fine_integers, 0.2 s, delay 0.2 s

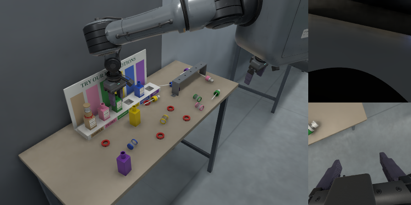R 299 -238 933, 19 -6 -98, 25 -96 11, 94. L 428 466 901, 1 2 -100, 46 -89 -1, 36. Base. Camera -517 669 1611, 73 -31 -60, -39 -92 0
29933,-23782,93321,30158,4064,2779,9400,42830,46556,90127,-30375,-7382,-146,3612,0,0,0

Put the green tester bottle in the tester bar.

29942,-23787,93329,30161,4065,2780,9400,42826,46578,89681,-30374,-7391,-152,5312,-1,5,1
